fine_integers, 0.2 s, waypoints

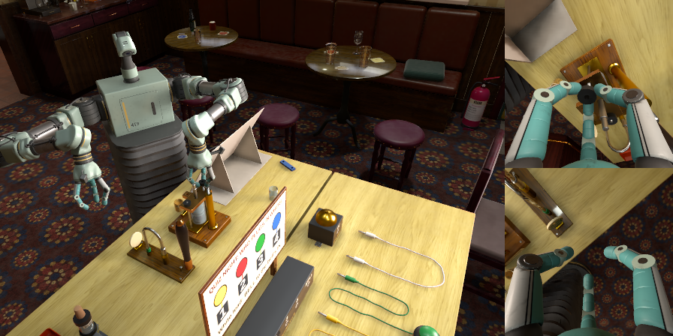R 465 -300 210, 33 -6 -94, -62 -77 -16, 53, tips 0 -34 146, 30 17 147, -30 17 146. L 543 79 193, 0 0 -100, 87 50 0, 23, tips 0 17 146, 18 -11 146, -17 -11 146. Base. Camera 1637 -286 1085, -71 38 -59, 49 87 -3
46501,-30025,20954,-28579,10523,-5133,5314,0,-3446,14612,2984,1745,14685,-3026,1695,14633,54319,7939,19294,15722,27151,-30,2261,0,1707,14560,1819,-1090,14599,-1655,-1056,14554,0,0,0

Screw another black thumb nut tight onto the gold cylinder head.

46518,-30032,20947,-28585,10523,-5140,5344,0,-3448,14607,2979,1733,14691,-3030,1707,14627,54640,7924,18774,15769,27231,-82,755,100,701,14065,104,-122,13701,-199,-373,13851,0,10,-2
